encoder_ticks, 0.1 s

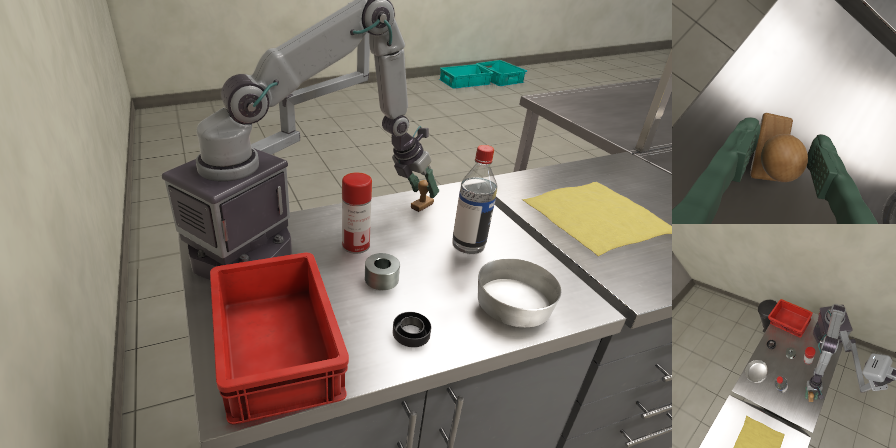R joints -62 59 112 -6 -19 167, 225 430 875, 19 43 -88, 97 -19 12, 40. Camera 729 -548 1488, -53 64 -56, 78 63 -1
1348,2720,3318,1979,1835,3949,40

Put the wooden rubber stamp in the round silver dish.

1348,2719,3318,1979,1836,3949,17
